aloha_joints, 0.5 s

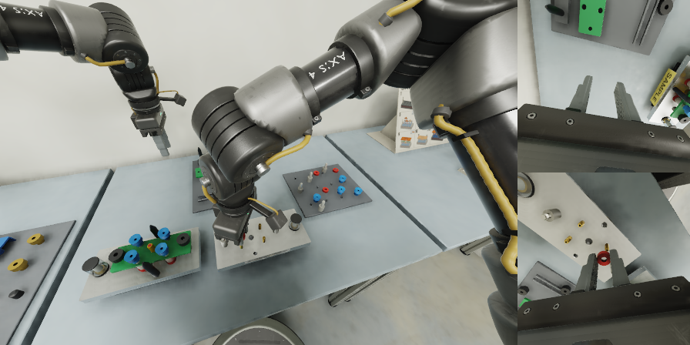R joints 126 -9 -100 118 -59 23 146, 329 48 969, 1 -1 -100, -96 27 -1, 20. L joints 132 26 -134 87 -70 39 -109, 569 301 1043, 0 0 -100, -96 -29 0, 36. Torso joints 651. Base. Head 1 43. Camera 132 3 1353, 73 1 -68, 2 -100 0
[2.309, 0.448, -2.335, 1.527, -1.215, 0.672, -1.904, 0.33, 2.193, -0.154, -1.753, 2.061, -1.032, 0.406, 2.544, 0.18, 0.651, 0.000, 0.000, 0.000, 0.020, 0.751]

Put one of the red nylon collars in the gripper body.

[2.308, 0.448, -2.336, 1.525, -1.215, 0.672, -1.905, 0.33, 2.169, -0.172, -1.761, 2.069, -1.026, 0.378, 2.553, 0.00, 0.651, 0.000, 0.000, 0.000, 0.017, 0.750]
